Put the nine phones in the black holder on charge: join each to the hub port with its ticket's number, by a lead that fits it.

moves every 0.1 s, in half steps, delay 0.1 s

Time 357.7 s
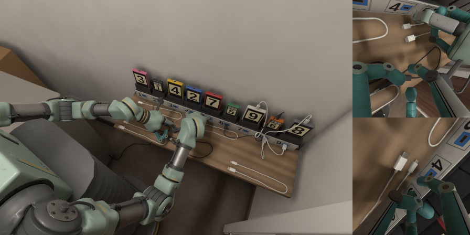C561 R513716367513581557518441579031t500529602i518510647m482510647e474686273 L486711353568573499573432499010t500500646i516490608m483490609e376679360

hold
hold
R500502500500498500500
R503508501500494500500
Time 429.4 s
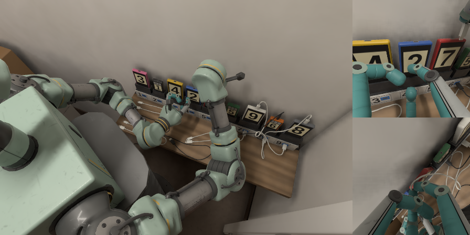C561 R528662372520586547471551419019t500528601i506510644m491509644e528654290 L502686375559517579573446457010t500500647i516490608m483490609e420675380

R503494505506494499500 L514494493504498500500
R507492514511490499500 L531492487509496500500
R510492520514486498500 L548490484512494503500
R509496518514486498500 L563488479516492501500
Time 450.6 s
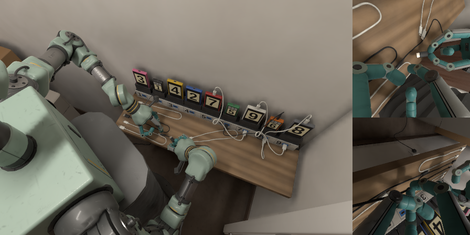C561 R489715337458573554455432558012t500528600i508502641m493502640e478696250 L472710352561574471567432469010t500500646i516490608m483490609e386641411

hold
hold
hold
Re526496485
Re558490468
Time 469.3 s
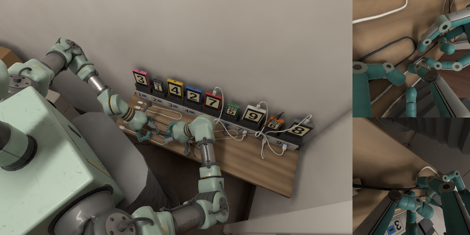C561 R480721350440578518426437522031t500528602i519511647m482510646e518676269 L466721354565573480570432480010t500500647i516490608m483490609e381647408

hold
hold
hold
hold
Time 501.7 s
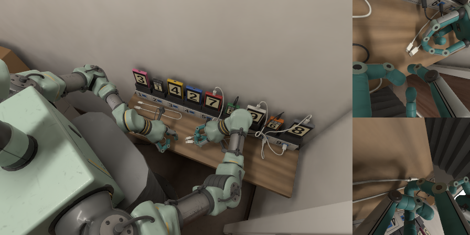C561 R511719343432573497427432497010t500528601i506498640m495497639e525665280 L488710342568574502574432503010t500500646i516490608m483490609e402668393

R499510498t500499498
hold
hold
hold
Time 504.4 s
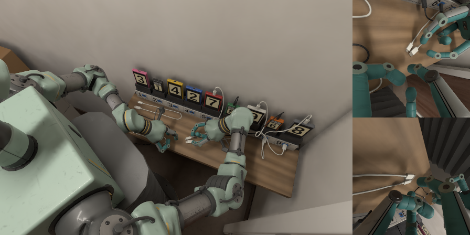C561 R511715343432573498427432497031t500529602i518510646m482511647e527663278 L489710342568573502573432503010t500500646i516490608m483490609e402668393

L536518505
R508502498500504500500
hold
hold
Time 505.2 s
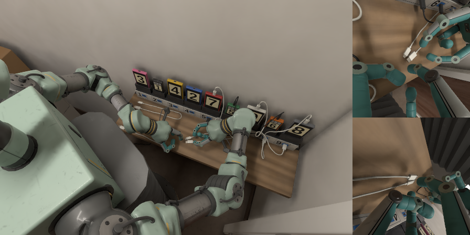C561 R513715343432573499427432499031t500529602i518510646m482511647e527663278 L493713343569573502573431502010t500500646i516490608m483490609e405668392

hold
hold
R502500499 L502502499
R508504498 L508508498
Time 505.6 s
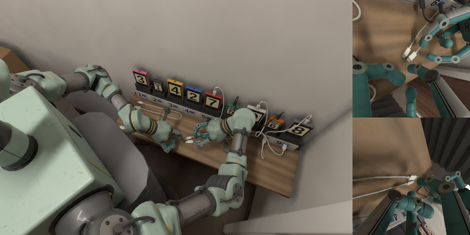C561 R513716343432573499427432499031t500529602i518510646m482511647e527663278 L494713343568573501573432501010t500500646i516490608m483490609e405668393

R515512499500498500500 L517516498
R519518498 L523524498
R520522499 L523528498
R515522499 L519526498501498502500
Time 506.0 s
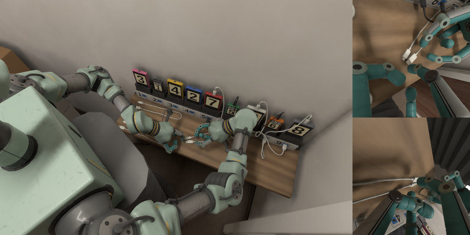C561 R516719343432573498427431499031t500529602i518510646m482511647e526662281 L497716343568573501573432501010t500500646i516490608m483490609e407669391

R508518498 L510522497
R499514498502500499500 L502516499
R492508497 L496512500
R485504496 L493508499
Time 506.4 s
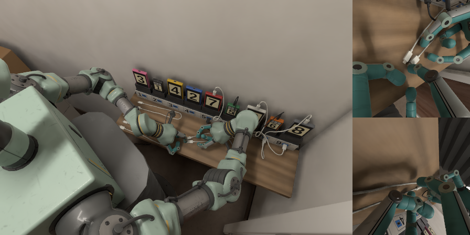C561 R517722343432573498427432498031t500529602i518510646m482511647e525663283 L498720343568573502573432502010t500500646i516490608m483490609e408670390

R481500498 L495506498
R479498497 L495504498
R479498497
R479498497 L497502499t500499500
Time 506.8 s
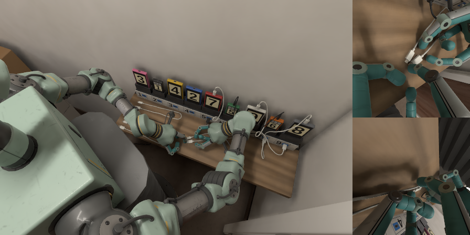C561 R514722343432573499427432498031t500529602i518510646m482511647e525664281 L497721343568573502573432502010t500501647i516490608m483490609e407670390

R483498497 Lt500499500
R488496499
R493496499 Lt500498500
hold
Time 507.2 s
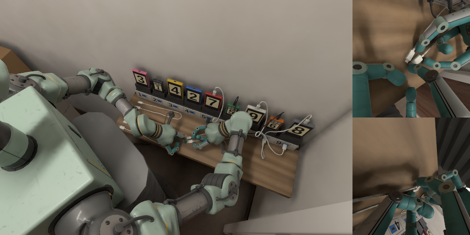C561 R512722343432573499427432498031t500529602i518510646m482511647e524665280 L497721343568573502573432502010t500501647i516490608m483490609e407670390

hold
hold
Ri494497500m506497500 Lt500498499
Ri488493494m512493494
Ri488493494m512493494
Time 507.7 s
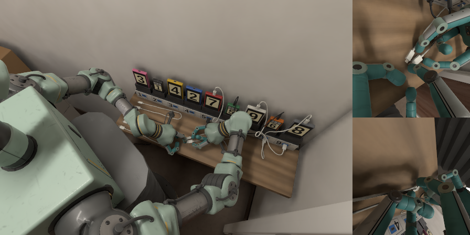C561 R512722343432573499427432498023t500529602i513508645m487508646e524665280 L497720343568573502573432502010t500500647i516490608m483490609e407670390

Ri488493493m512493493
Ri489493492m511493492
Ri489494492m511494492 Lt500498498
Ri488495492m512495492
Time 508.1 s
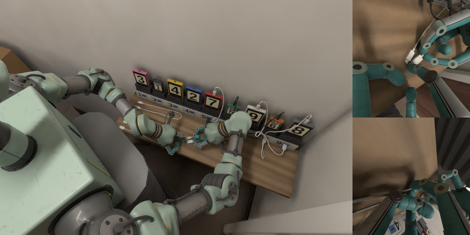C561 R511722343432573499427432498013t500529602i507501641m492501641e524665280 L497721343568573502573432502010t500500647i516490608m483490609e407670390

Rt500499498i487498492m513497492 Lt500499499
Lt500501501
Rt500499498
Lt500501501
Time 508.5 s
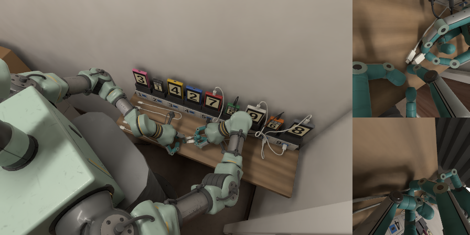C561 R512722343432573499427432498012t500528600i507500640m492500641e524665280 L497721343568573502573432502010t500499646i516490608m483490609e407670390

hold
hold
L497494499
L493490499
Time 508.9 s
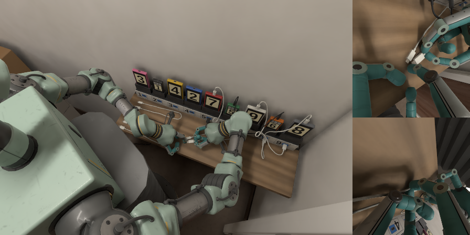C561 R512722343432573499427432498012t500528600i507500640m492500641e524665280 L497721343568573502573432502010t500500647i516490608m483490609e407670390

R499496498 L486480498
R499494498 L478472500
R499488498 L468458498
R498482496 L459448498
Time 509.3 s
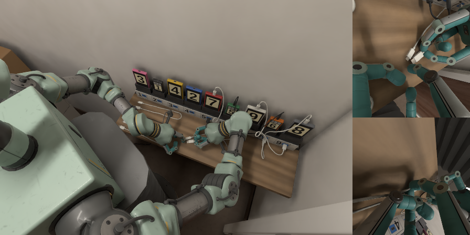C561 R512722343432573499427432498012t500528600i507500640m492500641e525665280 L494717343568573502573432502010t500500647i516490608m483490609e405669391

R498476496 L461448497
R498470496 L468456498
R499468498 L479472499
R497470499
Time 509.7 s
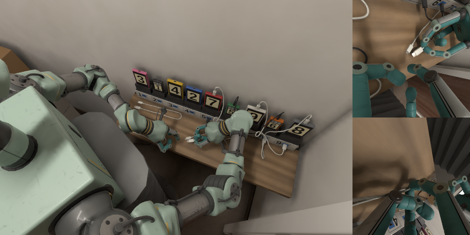C561 R512718343432573499427432498012t500528600i507500640m492500641e526664278 L489710342568573502573432502010t500500647i516490608m483490609e402668393

R497476499
R499482498
R499488498
hold
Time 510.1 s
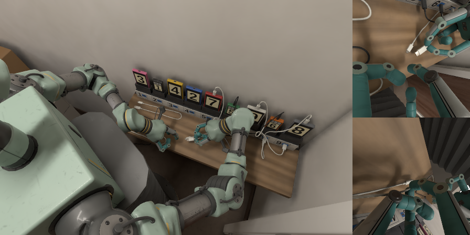C561 R512715343432573499427432498012t500528600i507500640m492500641e527663278 L489710343568573502573432502010t500500647i516490608m483490609e402667393

hold
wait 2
Re507490505
Re517480503
R499496498e523470502
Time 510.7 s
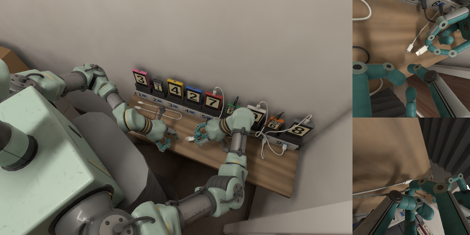C561 R512715343432573499427432498012t500528600i507500640m492500641e529662278 L489710343568573502573432502010t500500647i516490608m483490609e402667393

Re526466503
Re527464505
Re527462505
hold
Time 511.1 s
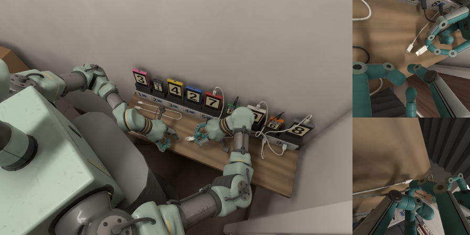C561 R512714343432573498427432498012t500528600i507500640m492500641e533657277 L489710343568573502573432502010t500500647i516490608m483490609e402667393

L499496498
hold
hold
hold
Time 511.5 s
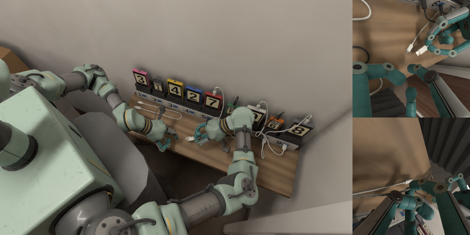C561 R512714343432573499427432498012t500528600i507500640m492500641e534655277 L489710343568573502573432502010t500500647i516490608m483490609e402667393

R489498501 L493492503498498496500
R478500506 L487488511496492495500
R458504514 L474476524491484491500
R442504522 L463468533488476488500
R434500525 L453458545483470484500
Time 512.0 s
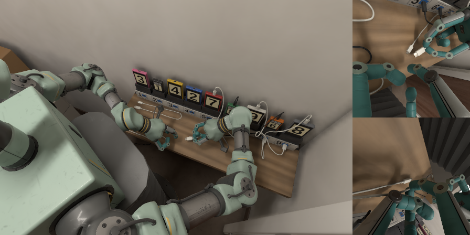C561 R508715345432573499427432498012t500528600i507500640m492500641e533656278 L487708345570571503571430507010t500500647i516490608m483490609e396667394

R434494525 L448452549482466482500
R449486518500506500500 L446448553481462480500
R461480508503514501500e506502486 L446448553480462481500
R472478498504528503500 L450450553480462481500
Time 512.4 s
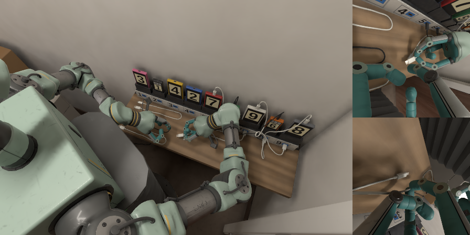C561 R498714349432573499427432499012t500528600i507500640m492500641e531658279 L479700353575565510561425528010t500500647i516490608m483490609e382666395

R479480493506534504500 L463460542484470485500
R485486492504528503500 L479474526491480491500
hold
R496494497501508502500 L496496502
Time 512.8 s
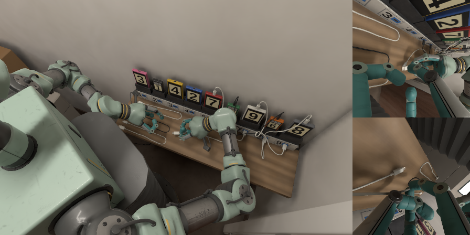C561 R495712348432572512428431509012t500528600i507500640m492500641e534659271 L473694360578560517549424543010t500500647i516490608m483490609e374664396

hold
R499498498
hold
hold
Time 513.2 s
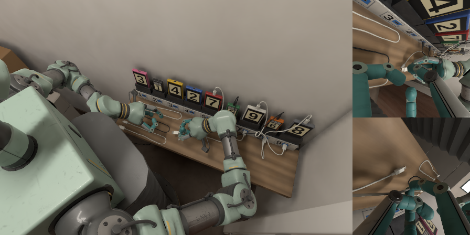C561 R495712349432572514429430511012t500528600i507500640m492500641e534660271 L473694360578560518549424543010t500500647i516490608m483490609e374664395

hold
Re508486507
Re515476508
L502496499499500498500
R500496500502504499500 L509494500498496496500
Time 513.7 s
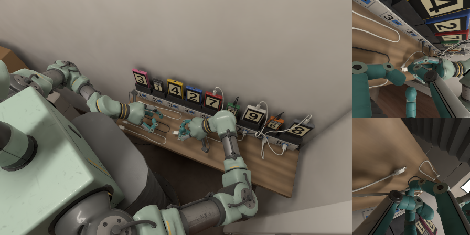C561 R495712348432572513429430511012t500528600i507500640m492500641e535657271 L473694360578560518549424543010t500500647i516490608m483490609e374664395

R500496500503512501500 L518490505496492495500
R501496502503522501500 L535484508491482491500
R501496502504532503500 L553478512487474486500
R501496502506540504500 L567474514483468484500
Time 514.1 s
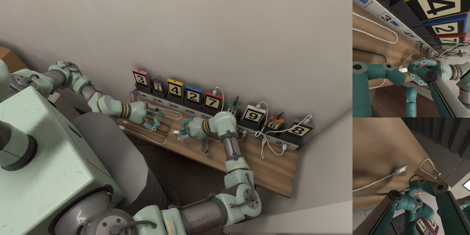C561 R495711349433571519430430515012t500528600i507500640m492500641e536658267 L476693362579558520543424548010t500500647i516490608m483490609e378667394

R502496504506546504500 L575470517481464483500
R502496504506548504500 L578468520480462481500
R503496505508548503500 L581468521480462481500
R503496505509548505500 L581468521479460479500
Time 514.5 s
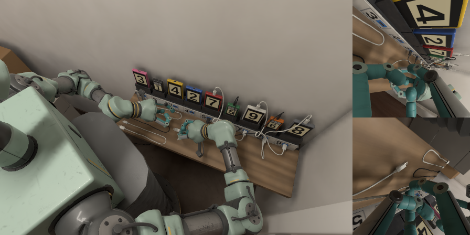C561 R496711350439570537437428530012t500528600i507500640m492500641e536661258 L489688365579553530525427563010t500500647i516490608m483490609e389674387

R501496506509550505500 L578468520479460479500
R501494506507550505500 L576470519480462481500
R501494506506550504500 L569472518483466484500e578522455
R499494507506548504500 L553478514487474486500
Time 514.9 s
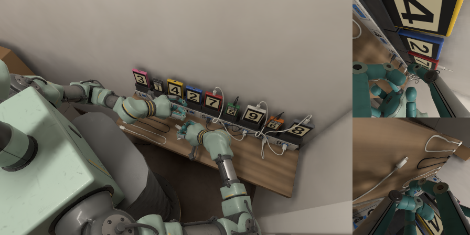C561 R497711352450566556449425543012t500528600i507500640m492500641e534665249 L502684369577549541502433575010t500500647i516490608m483490609e402681379

R498496505506548504500 L537482509491482491500
R497496508508548503500 L518488505495490494500
R497494508508550503500 L507492501
R497494508508550503500
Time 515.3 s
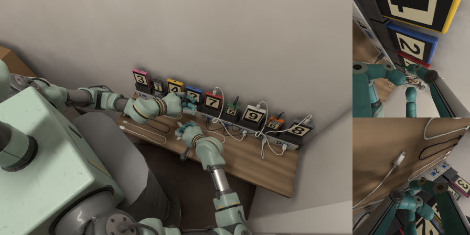C561 R497711354465563569463423552012t500528600i507500640m492500641e528671243 L508681371575547546491437578010t500500647i516490608m483490609e408681376

R497494508509550505500
R500496509509550505500
R500496509506550504500
R500496509506550504500
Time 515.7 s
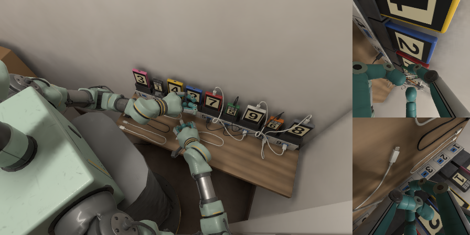C561 R498710356484559579480420556012t500528600i507500640m492500641e515681240 L508681371575547546491438578010t500500647i516490608m483490609e408681376

R500496509506550504500
R500496509506550504500
R501496511508550503500
R501496511508550503500
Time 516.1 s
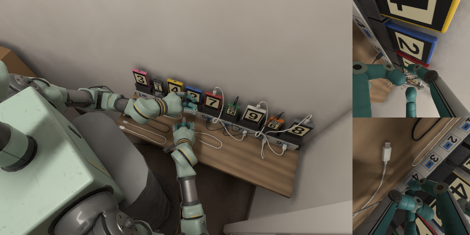C561 R498710358505557582498418557012t500528600i507500640m492501641e498691241 L508681371575547546491438578010t500500647i516490608m483490609e408681376

R502498513506548504500
R504504518505542502500
R508512525503534501500
R509518527503522501500
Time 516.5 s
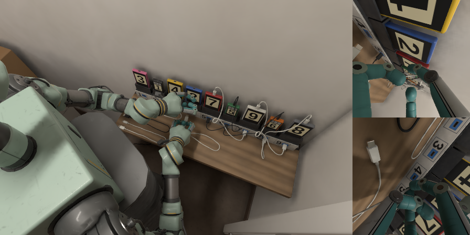C561 R500710360525554580513416552012t500528600i507500640m492501641e480696246 L508681371575547546491438578010t500500647i516490608m483490609e408681376

R509516524
R505512515500506500500
R503504507
L499496498
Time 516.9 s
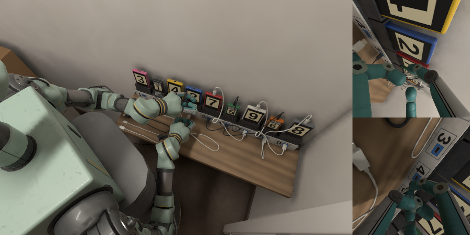C561 R501713364531554579517416551012t500528600i507500640m492501641e476697249 L508681371575547546491438578010t500500647i516490608m483490609e408681376

hold
hold
R501506502503500501500 L491498495498500496500
R502514504505502502500 L483500493494500492500
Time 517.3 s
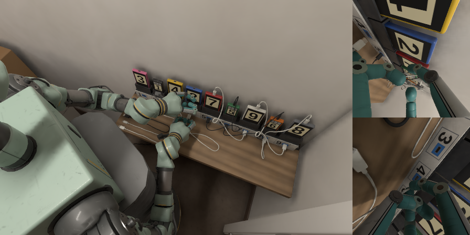C561 R501713364531554578518416551012t500528600i507500640m492501641e476697250 L508681371575547546491438578010t500500647i516490608m483490609e408681376

R503520507506502504500e509500500 L468504484489500486500
R504520509506504504500e512498503 L453508481484502477500
R505514511506502504500 L441514479479504470500
R503506510 L438520488476504465500
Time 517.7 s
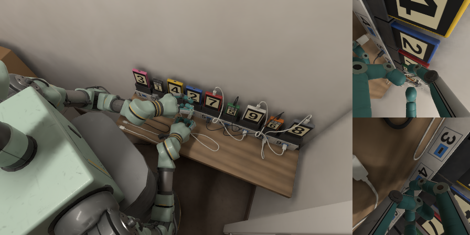C561 R502716366531552580520415548012t500528600i507500640m492501641e477697250 L503682369579543543486444582010t500500647i516490608m483490609e397683376

L443532505475504463500
L452542525475504463500
R500498500 L460550541476504465500
L470552548477504467500
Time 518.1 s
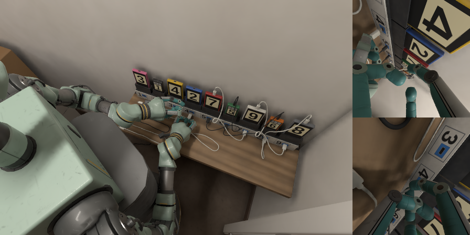C561 R502717367531551580521414547012t500528600i507500640m492501641e478696250 L494687370588531537477460589010t500500647i516490608m483490609e379680379

L478544542482504473500
L484534532489504481500
hold
hold
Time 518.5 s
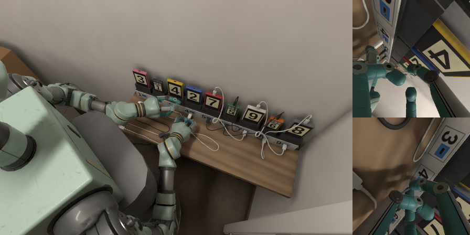C561 R502717367531551580521414547012t500528600i507500640m492501641e478696250 L491694377592521533474472592010t500500647i516490608m483490609e369678379

L498500501499500498500
L499498498
hold
hold
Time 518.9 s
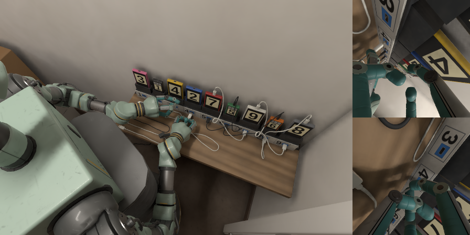C561 R503717367531551580521414547012t500528600i507500640m492501641e478696250 L491695378592520532474473593010t500500647i516490608m483490609e369678378

hold
hold
R501498497
L501496497
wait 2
R501496497
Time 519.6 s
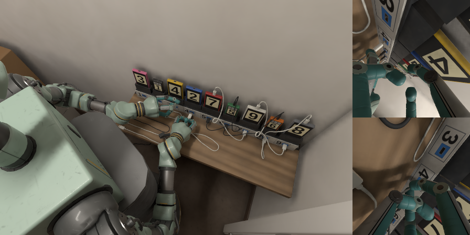C561 R503717367531551580521414547012t500528600i507500640m492501641e478696250 L491695378592520532474473593010t500500647i516490608m483490609e369678378

hold
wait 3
R503496501
R502496504
R503496507
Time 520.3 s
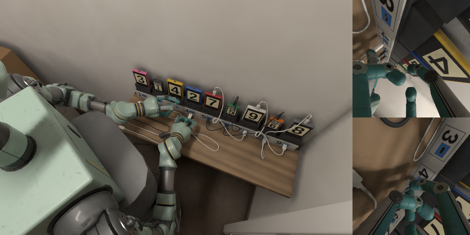C561 R503717367531551580521414547012t500528600i507500640m492501641e479696250 L491695378592520532474473593010t500500647i516490608m483490609e369678378

R503498507
R504496509
R506496513
R508494516
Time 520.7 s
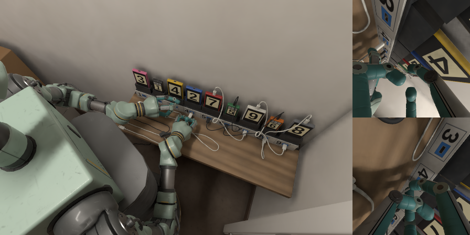C561 R503717368531551580521414547012t500528600i507499640m492499640e479696252 L491695378592520532474473593010t500500647i516490608m483490609e369678378

R509494518t500500501 L501498497
R510494520
R510494522t500500502i488503495m512501495
R513492523t500500501m512503496
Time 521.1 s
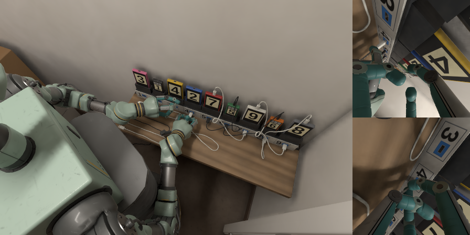C561 R504717370531551580521414547013t500528601i507496638m493496638e480696254 L491695377592520532474473593010t500500647i516490608m483490609e369678378

R512492525t500500498i488505497m511504497
R513492527i488506497m511505497
R513492527
R514492529
